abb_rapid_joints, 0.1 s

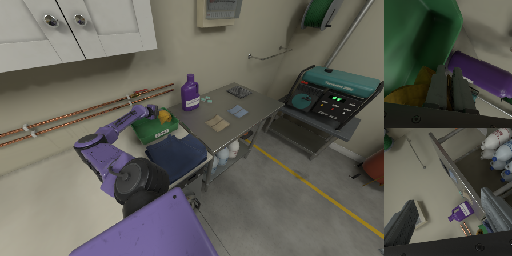R joints 84 81 67 120 48 -16 140, 511 -188 154, 63 75 -21, -37 6 -93, 94. L joints 113 123 61 73 -51 -28 -125, 320 837 115, 77 39 -51, 41 30 86, 11. Torso joints 825. Base. Head 57 43. Camera 95 70 669, 39 62 -68, 84 -54 0
T_ROB_R: MoveAbsJ [83.8,81.1,67.0,120.3,48.2,-16.0,139.9], vmax, fine, tool0;
T_ROB_R: g_MoveTo 93.8;
T_ROB_L: MoveAbsJ [112.5,122.5,61.0,73.3,-51.0,-28.5,-125.5], vmax, fine, tool0;
T_ROB_L: g_MoveTo 11.0;
Set_torso [825.2];
Set_base [0.0,0.0,0.0];
Set_head [57.3,43.1];

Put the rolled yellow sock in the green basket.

T_ROB_R: MoveAbsJ [83.8,81.1,67.0,120.3,48.3,-16.1,139.9], vmax, fine, tool0;
T_ROB_L: MoveAbsJ [121.3,123.2,56.0,68.2,-48.3,-30.0,-132.8], vmax, fine, tool0;
T_ROB_L: g_MoveTo 6.2;
Set_base [0.1,0.0,0.0];
